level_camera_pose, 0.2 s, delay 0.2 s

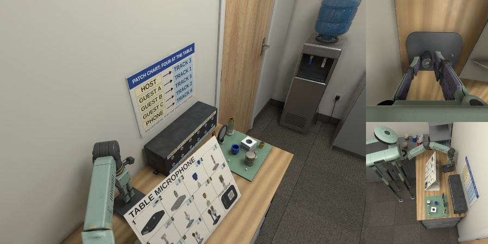R -278 747 470, 0 100 0, 84 0 -55, 32. Base. Camera 828, -4 64 77, 100 6 0
R431687368500600500584500445032 B500500500

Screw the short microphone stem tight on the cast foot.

R431687367500600500597500523033
